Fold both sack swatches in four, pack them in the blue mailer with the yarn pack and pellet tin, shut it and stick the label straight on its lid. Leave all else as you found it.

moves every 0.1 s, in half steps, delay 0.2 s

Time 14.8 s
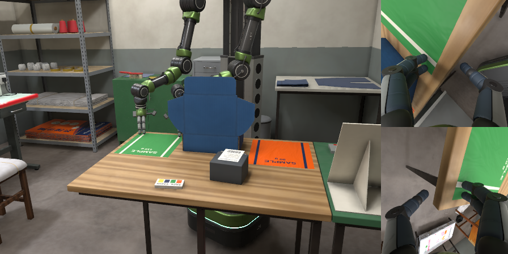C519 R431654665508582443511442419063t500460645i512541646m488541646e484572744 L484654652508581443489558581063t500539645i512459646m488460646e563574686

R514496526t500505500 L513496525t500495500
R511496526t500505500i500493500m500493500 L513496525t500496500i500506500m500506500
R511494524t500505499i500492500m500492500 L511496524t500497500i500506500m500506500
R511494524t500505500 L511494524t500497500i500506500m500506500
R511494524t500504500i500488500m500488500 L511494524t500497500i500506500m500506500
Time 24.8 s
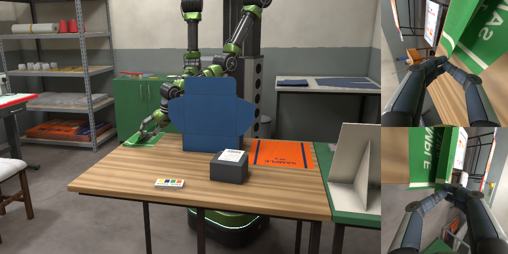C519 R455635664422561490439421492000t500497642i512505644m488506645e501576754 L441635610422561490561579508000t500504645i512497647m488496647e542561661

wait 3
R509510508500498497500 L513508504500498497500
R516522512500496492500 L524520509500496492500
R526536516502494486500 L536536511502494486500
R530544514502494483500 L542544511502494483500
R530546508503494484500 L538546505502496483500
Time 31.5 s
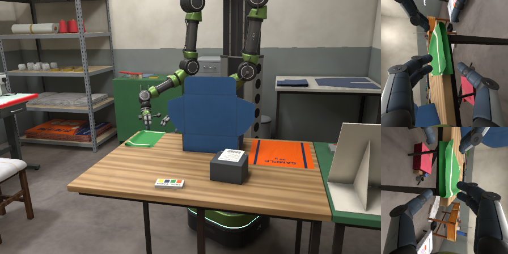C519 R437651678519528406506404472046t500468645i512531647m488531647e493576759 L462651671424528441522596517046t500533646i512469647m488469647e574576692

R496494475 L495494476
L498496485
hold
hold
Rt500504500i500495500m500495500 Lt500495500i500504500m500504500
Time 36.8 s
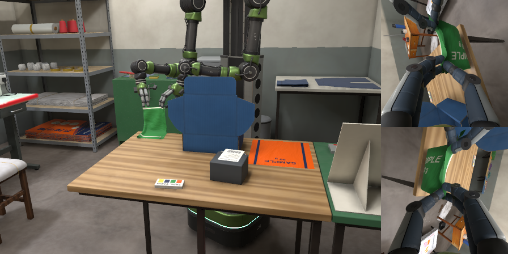C519 R436617674524560424513420441000t500493646i512504648m488505648e495576758 L461616667433560456547580537000t500505647i512492648m488492648e576576690

R489550417525478493500 L494550427522504490500
R494564424529478494500 L500564432526504489500
R497574435532480497500 L501576442529504486500
R500580443534486501500 L502582448529504483500
R499578456531492504500 L501578457525502482500
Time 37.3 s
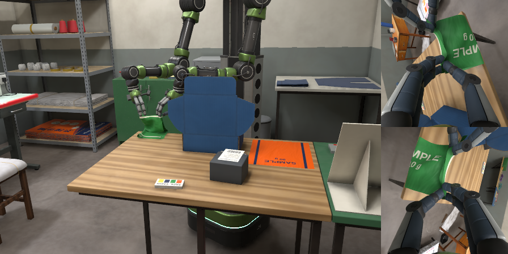C519 R433627657538570439519430431000t500493646i512504648m488505648e477569739 L458627652436570468553570548000t500505647i512492648m488492648e568575685

R500572465527496506500 L500572467520500483500
R499558477522498506500 L500560476516500485500
R501544484516500506500t500514493i500487494 L501546484511500488500
R501526490t500509495i500493496m500493496 L501528490t500490494i500509495m500509495
R501512493t500504498i500498498m500497498 L500512492t500496497i500506497m500505497
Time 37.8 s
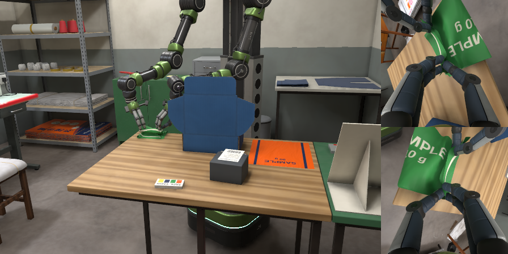C519 R433641650538580454524444421000t500494646i512504648m488505648e470561725 L458641646444580479560556557000t500505647i512492648m488492648e558572680

R498500490t500491500i500511499m500510499 L501502490t500510498i500494498m500494498
R498496487t500497500i500504499m500503499 L501496484t500504499i500501498m500500499
R499490480t500488500i500512499m500511499 L499490480499500501500t500512499i500493498m500491499
R499488477497500500500t500488500i500512500m500512500 L497486476t500513500i500489500m500489500
R499488480m500511500 L498488482497500503500t500511500
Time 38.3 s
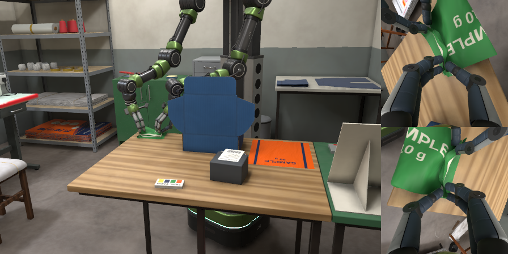C519 R432642648537582456524445420005t500488646i512510647m488510647e468559722 L458643643445581480561555557004t500511645i512490646m488490646e556571678

Rt500494500 L499490489
hold
Li500499500
hold
hold
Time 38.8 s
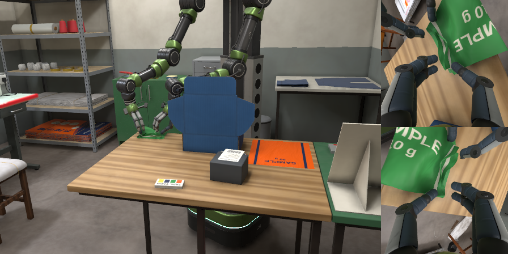C519 R432641645537581455524444420026t500478646i512521647m488521647e467557720 L457641641444581479561556556025t500522645i512479647m488480646e556571677

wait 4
R501500493 L501502493
R499502486 L499504486
R499504477 L499506477
R499504475 L497504473
R497502473 L497502473
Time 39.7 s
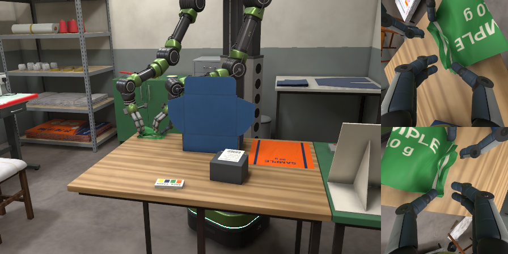C519 R432641644537581454524444420026t500478646i512521647m488521647e467556719 L457641640444580479560556556026t500522645i512479646m488479646e555571677

R497498473 L496498472
R497492476 L497494473
R499486480 L497490476
R499476486 L501478484
R501464493 L500466492
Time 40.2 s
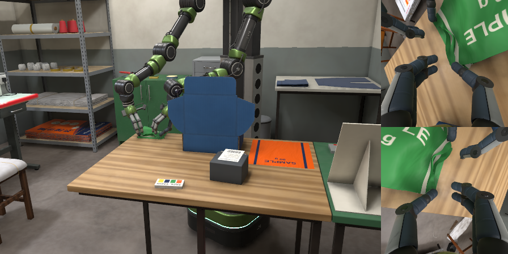C519 R431642638537581455524444420026t500478646i512521647m488521647e462548711 L456642634444580479560556556026t500522645i512479646m488479646e552569674

R503454500 L503454500
R505450507 L503450506
R503458508 L503460508
R505474507
hold
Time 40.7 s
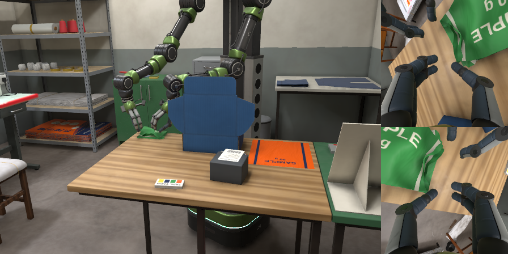C519 R431634638537581455524445420026t500478646i512521647m488521647e465552714 L456634633444580479560556556026t500522645i512479646m488479646e553569674

hold
hold
hold
hold
hold
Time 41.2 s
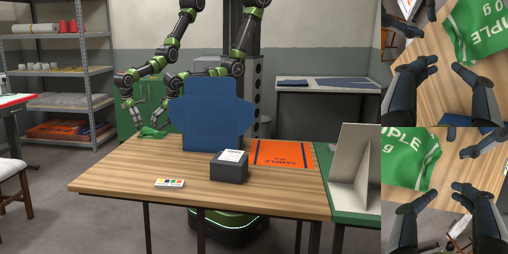C519 R431633638537581455524444420026t500478646i512521647m488521647e465553715 L456633634444580479560556556026t500522645i512479646m488479646e553570674

R502498504 L503498503
R502496504
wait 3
R504494501501508501500t500496500i500504500m500504500 L507494498499502501500t500505500i500495500m500495500
R504488501502520504500t500488500i500512500m500512500 L512490492497504503500t500513500i500487500m500487500
R510484501503534508500t500483500i500517500m500517500 L521484486496506504500t500517500i500483500m500482500
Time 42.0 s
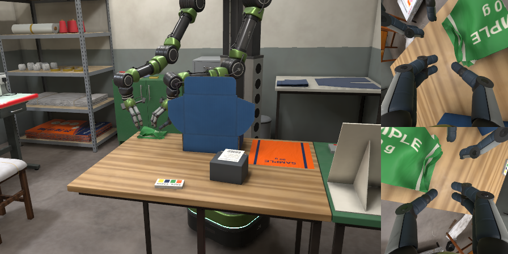C519 R431633638537581455524444420026t500478646i512521647m488521647e465553716 L456633634444580479560556556026t500522645i512479646m488479646e554570675

R516484501505546513500 L526480480495508506500t500514500i500486500
R524486500505558518500 L533476479493510510500
R528488501505566521500m500504500 L538472476494512513500
R534490504503570524500 L543466474495516517500
R536492508498572526500 L547460472497518519500
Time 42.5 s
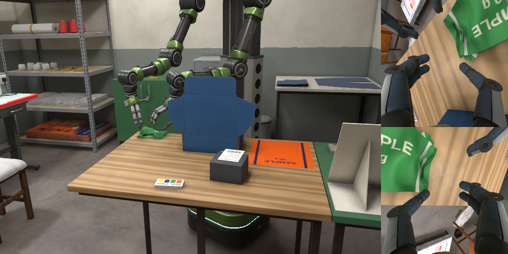C519 R432631638518584450506448415059t500461646i512538647m488538647e474561722 L460630631440578480561560552060t500539645i512462647m488462646e559572676

R540492512494572527500 L551456473497522521500
R542490516491572527500 L555452475497524524500
R545486522490574529500 L558450475496524526500
R548482527489574527500 L558450475493526526500
R554478533486574525500 L560454473490526523500
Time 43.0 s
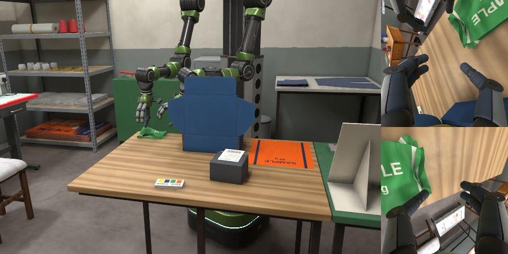C519 R438629639479583449476445420061t500460646i512538647m488539647e487569732 L469622626428568487558569542062t500540645i512461647m488461646e569574678

R557474538483572525500 L559456470485526522500
R564470542481572524500 L561460469484526521500
R569466546481572524500 L562466467481526518500
R576460550480572522500 L561472466479526514500
R582456553480572522500 L559478467476524511500
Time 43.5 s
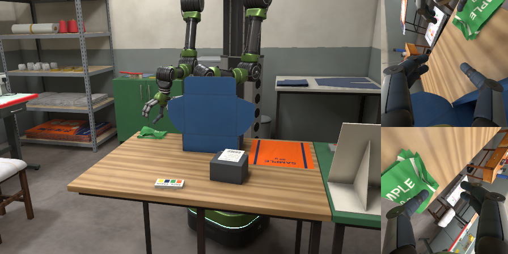C519 R448625646443572461453432444061t500460646i512538647m488539647e497573742 L480613620417556496553580527062t500540645i512461647m488461646e576575681

R588452555480572522500 L554486471479520508500
R593450558478572521500 L548490474479518505500
R593450555480566519500 L541492478483516504500
R587454550481558518500 L536496481486514501500
R573462542484546515500 L529496486489510501500
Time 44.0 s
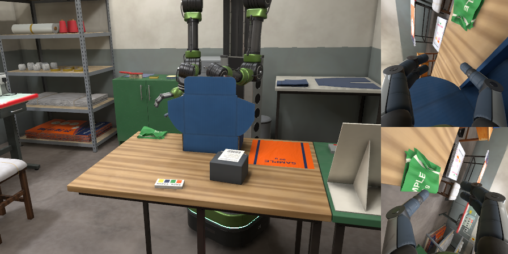C519 R462617655422559482445420475061t500460646i512538647m488539647e502575746 L490610614413550501550586509062t500540645i512461647m488461646e579576682

R557470533488536510500 L522498488490508499500
R535482521492522506500 L514498494
R519490512496512504500
hold
hold
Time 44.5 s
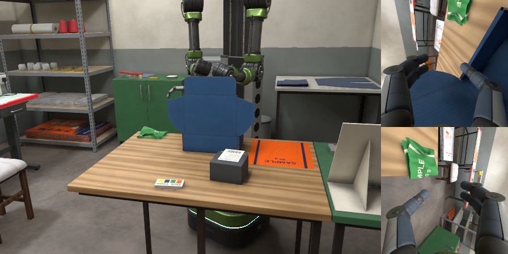C519 R476609663414551502449414501061t500460646i512538647m488539647e505575747 L495609611413550504550587499062t500540645i512461647m488461646e580576682

hold
R500498503
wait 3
R497500503
L497498503
hold
hold
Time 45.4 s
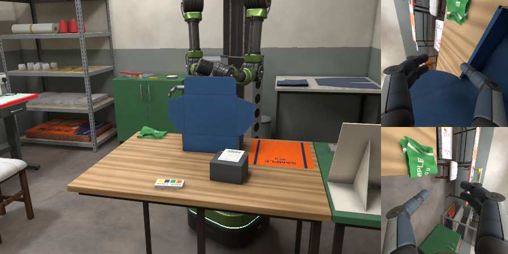C519 R476609663413550503450413502061t500460646i512538647m488539647e505575747 L496609611414550504550587498062t500540645i512461647m488461646e580576682

L500498503
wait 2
B500500502
B500500509
B500501520
B500501531
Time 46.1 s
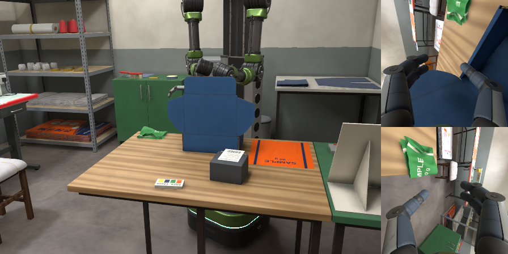C519 R476609663413550503450413502061t500460646i512538647m488539647e505575747 L496609611414550503550587498062t500540645i512461647m488461646e580576682

B500502541
B500502550
B500502558
B500502566
B500502573
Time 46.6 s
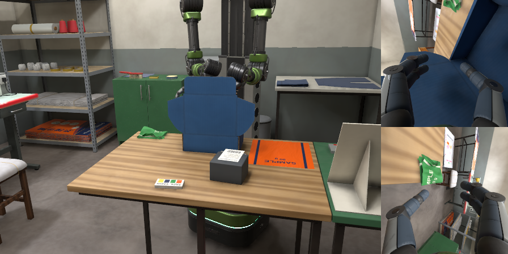C519 R490609651414550490451413494061t500460646i512538647m488539647e506575738 L518609602414550490550587506062t500540645i512461647m488461646e590576686

B500503578
B500503582
B500503584
B500503586
B500503585
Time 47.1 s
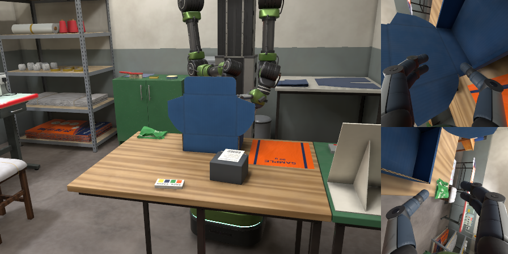C519 R519609635420550466454413480061t500460646i512538647m488539647e510575723 L559609596420550467546587520062t500540645i512461647m488461646e605576696

B500503584
B500502580
B500502576
B500502570
B500503563
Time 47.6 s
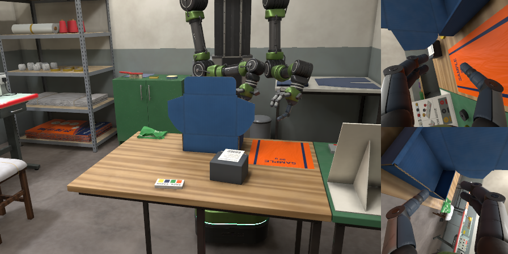C519 R550609628432550447461413469061t500460646i512538647m488539647e517575712 L598609600432550447539587531062t500540645i512461647m488461646e615576708

B500502555
B500502546
B500501536
B500501526
B500500515
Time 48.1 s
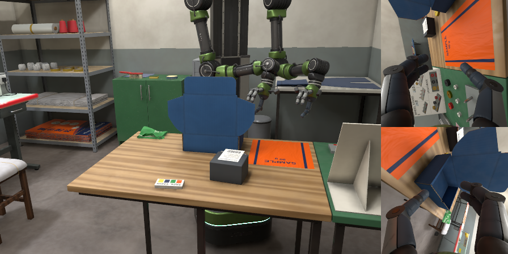C519 R574609628444550434468413462061t500460646i512538647m488539647e525575703 L627609611444550434532587538062t500540645i512461647m488461646e622576721

hold
hold
hold
hold
hold
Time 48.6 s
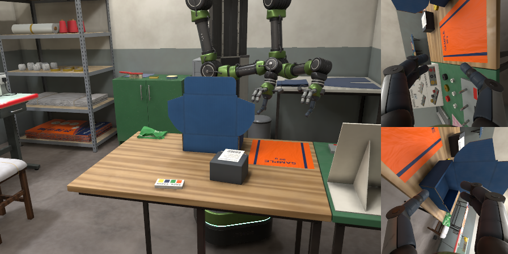C519 R578609628446550432469413461061t500460646i512538647m488539647e527575701 L631609613446550432531587540062t500540645i512461647m488461646e623576724

R500514500503500497500 L501514501503500497500
R503532500507500495500 L501530501507500495500
R504554496512500490500 L503552500512500490500
R507572495518498486500 L504570498516498488500
R510590492522498482500 L508590497522498482500
R510604492527498479500 L508604497527498479500
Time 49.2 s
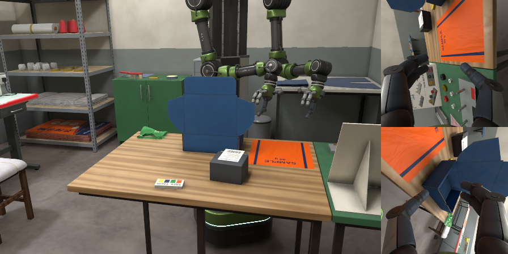C519 R578614628448554434467416458061t500460646i512538647m488539647e527575701 L632614613448554434533584543062t500540645i512461647m488461646e624576722

R510614492531498474500 L510614498531498474500
R510618492534496471500 L508618497533496473500
R507612493534496471500 L508610497533496473500
R505602494530496476500 L504600498530496476500
R504588496522498482500 L503586500522498482500
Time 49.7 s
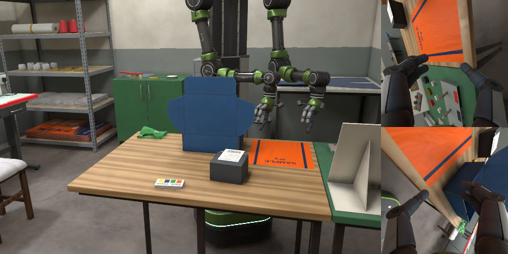C519 R581635627458572445457431442061t500460646i512538647m488539647e527574698 L634636613458572445543569558062t500540645i512461647m488461646e625574714

R504576498 L501574501
R501560501 L501560501
R501546501 L500546503
R499528501 L500528503
R499514501
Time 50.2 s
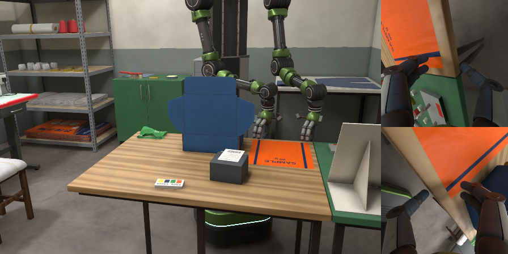C519 R582652626465582454451442434061t500460646i512538647m488539647e529573695 L635652612466582454549558566062t500540645i512461647m488461646e626573708

hold
hold
Rm500498500
Li500502500m500502500
Rt500503500i500495500m500495500 Lt500497500i500505500m500505500
R496500507i500498500m500498500 L499500507i500502500m500502500
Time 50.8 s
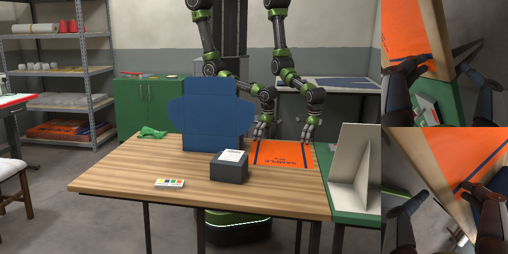C519 R582654626466581453451442435062t500461646i512540647m488541646e530573694 L635654613466581453549558565063t500540645i512460646m488460646e626573707

R498500514t500506499i500495500m500495500 L499498513t500494499i500505500m500505500
R498498520t500506499i500495500m500494500 L501496520t500494499i500505500m500505500
R500496524i500494500 L501494525i500506500m500506500
R500496527t500504500i500493500m500493500 L501494528t500496500i500507500m500506500
R500494527t500503500 L500494527t500496500i500507500m500507500
R500496527t500504499i500493499m500493499 L501494525t500498501i500503500m500503500
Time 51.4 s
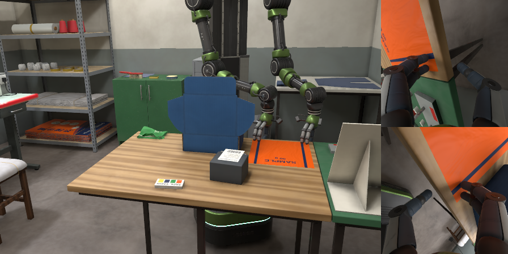C519 R582653629466582453451442435053t500468645i512538647m488538647e529574696 L636653615466582453549558565052t500533644i512463646m488463646e625574710

R500496527t500504501i500493500m500493500 L501494525t500497501i500508500m500508500
R501496525i500489500m500489500 L501494525t500497501i500510500m500510500
R501494525499500501500t500503501i500488500m500488500 L501494523499500501500t500496500i500512500m500512500
R499494518488500510500t500504500i500489500m500489500 L501494517489500509500t500495500i500505500m500505500
R498494514475500518500t500505500 L499494513475500518500t500495500i500506500m500506500
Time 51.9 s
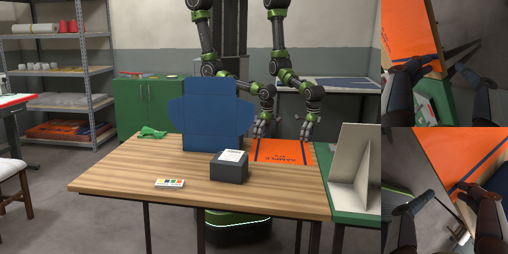C519 R583652633466582453451442435040t500473645i512530647m488531647e527574698 L636652620466581453549558565039t500528645i512471647m488472647e624575715

R496494507466500526500t500505500 L499494507466500526500t500495500i500506500m500506500
R497492506459500530500t500505500i500494499m500494499 L497492503459500530500t500495500i500506500
R497494503456500530500t500505500i500494500m500494500 L497492503456500530500t500495500i500506500m500506500
R497496503456500530500t500505500i500495500m500495500 L497496503455500532500t500495500i500506500m500506500
R497500503456500530500t500505500i500495500m500495500 L496500502455500532500t500495500i500506500m500506500
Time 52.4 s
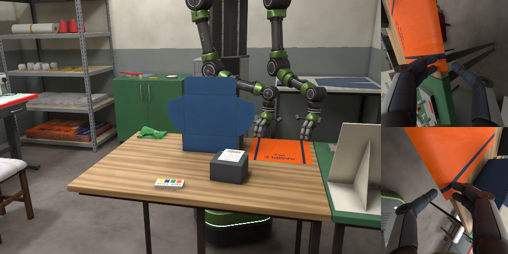C519 R582651634454564438462423448023t500480645i512520647m488520646e530574700 L635651621454564439538576552024t500521645i512479647m488479647e624576722

R497502503459500530500t500501500i500499500m500499500 L497504503459500530500t500499500i500502500m500501500
R499502501469500523500t500504499i500496499m500496499 L499504501469498523500t500496499i500504499m500504499
Rt500502500i500497500m500497500 Lt500498500i500502500m500502500
Rt500504499i500497499m500497499 Lt500496499i500504499m500504499
Rt500502500i500498500m500498500 Lt500498501i500503500m500503500
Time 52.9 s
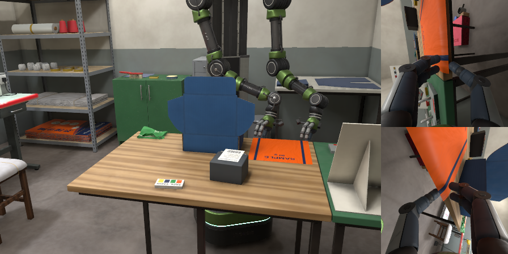C519 R582651634445538426477408469013t500485645i512515646m488515646e538572699 L635651620445538426523592531013t500516645i512485647m488485646e624576725

Rt500504500i500496500m500496500 Lt500496501i500505500m500505500
Rt500503501
Rt500503500i500496500m500496500 Lt500495500i500505500m500505500
Rt500504500i500496500m500496500 L499498501t500494500i500505500m500505500
Rt500505500i500496500m500496500 Lt500494500i500505500m500505500
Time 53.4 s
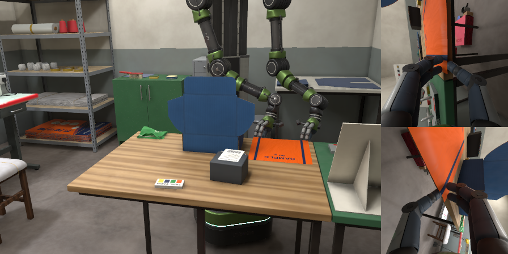C519 R582651634445537425478407470004t500489645i512511646m488511646e538572699 L635651620445537425522593530003t500511646i512490647m488490647e624576725

Ri500496500m500496500 Lt500494500i500505500m500505500
Rt500504500i500495500m500496500 Lt500494500i500505500m500506500
Rt500505500i500495500m500496500 Li500506499m500506499
Rt500505500i500494500m500495500 Lt500495498i500503499m500504499
Ri500493499m500495500 Lt500491496i500507497m500508497
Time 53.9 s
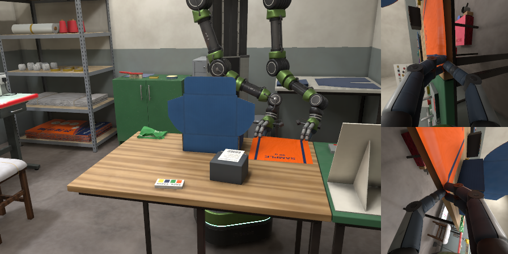C519 R582651634445537425478407470000t500494646i512507647m488506647e538572699 L635650621445537425522593530000t500506647i512495648m488494648e624576725

Rt500503499i500497499m500496499 Li500507497
Rt500508496i500492496m500494497 Lt500491496
Rt500509496m500493497
R496498499t500510496i500491497m500493497 L497496500
R494478495499500501500t500510496i500490497m500492497 L497478494499500501500
R491454486494500503500t500511495i500489496m500492496 L497454486494500503500
R489422476490500508500m500491496 L493422475490500508500t500491496i500508497
R487396464486500509500t500513494i500490495m500491496 L491394462486500509500t500490495m500508496
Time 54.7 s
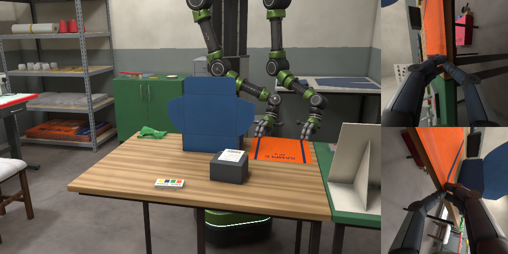C519 R582649634445537425478407470000t500495647i512506648m488505648e537572699 L635649620445537425522593530000t500505647i512495648m488494648e624576726

R484378458485500511500t500512494 L487376458485502511500t500489495i500509496m500509496
R485364454485500511500t500513494i500489495m500490496 L487364455485500511500t500490495i500508496m500508496
R485358451485498511500t500514493i500488495m500489495 L487358455485498511500t500489495i500509496m500509496
R482358446485492511500t500515492i500487494m500488495 L487356461485492511500t500487494i500510496m500510496
R479360437486482509500 L487360472486482509500t500486493i500511495m500511495
